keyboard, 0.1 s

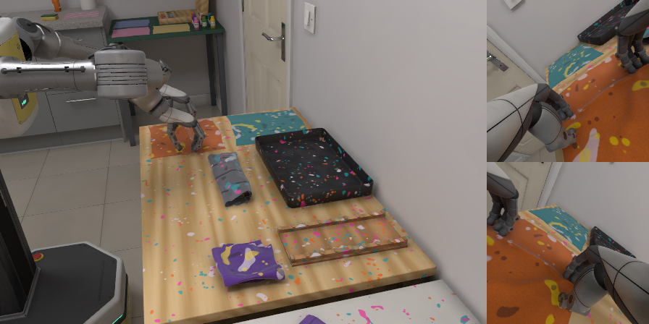R -207 612 1197, 1 100 2, 98 -1 22, 30, tips 15 31 133, 25 75 134, 6 78 134, -11 77 132. L -248 612 1375, 1 100 -2, -98 1 -22, 25, tips 16 -35 132, 24 -74 134, 7 -78 134, -11 -77 131. Base. Camera 1427, -2 49 87, 100 4 0

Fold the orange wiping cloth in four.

R> x29 middle 0 -1 0 ring 0 -2 0 L> a1 x24 thumb 1 2 1 ring 0 2 0
